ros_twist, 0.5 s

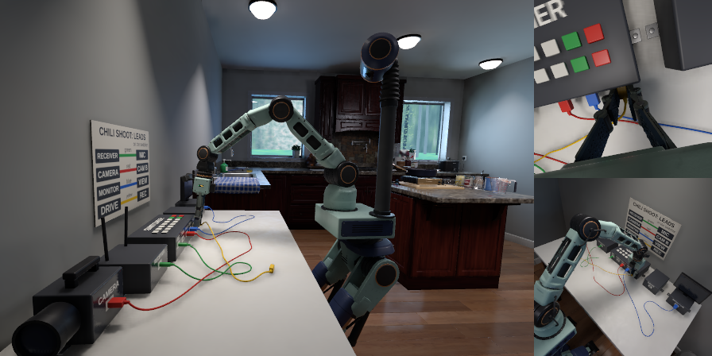R 615 -62 62, 14 4 -99, -6 -100 -5, 16. Base. Camera 474 1039 352, -13 -99 -10, -99 13 2

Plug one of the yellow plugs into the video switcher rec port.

twist: {linear: {x: -0.009, y: 0.000, z: 0.002}, angular: {x: 0.00, y: -0.02, z: 0.00}}
gripper: {position: 0.009}
cmd_vel: {linear: {x: 0.000, y: 0.000}, angular: {z: 0.000}}
